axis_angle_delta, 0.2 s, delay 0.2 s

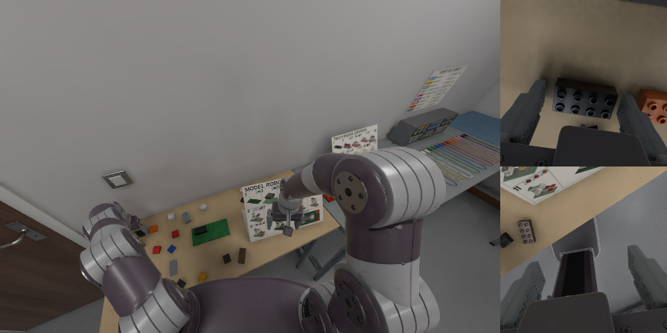R 326 -128 268, 0 0 -100, 0 -100 0, 94. L 412 580 20, 1 -1 -100, 33 -94 1, 81. Base. Camera 25 2 867, 72 -1 -69, -1 -100 0

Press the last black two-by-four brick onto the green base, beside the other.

right position: 0.0 0.0 0.0; rotation: 0.75 -0.66 -0.04 0.1
left position: -0.1 0.0 0.0; rotation: 0.03 0.03 1.00 0.5; gripper: 5.4
base: 0.0 0.0 0.0
